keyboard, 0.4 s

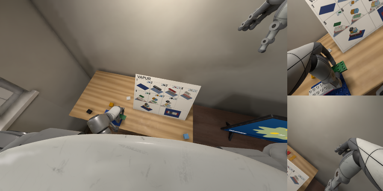R 360 190 328, 1 100 -1, 10 1 100, 104, tips 9 -10 133, 25 112 135, 7 113 135, -11 113 131. L -161 682 200, 7 100 -2, -31 0 -95, 13, tips 16 -31 122, 18 -71 124, 7 -48 68, -11 -47 60. Base. Head 6 60. Camera 765, 0 88 48, 100 0 0

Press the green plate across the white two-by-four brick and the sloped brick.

L> a73 f6 w14 q1 x13
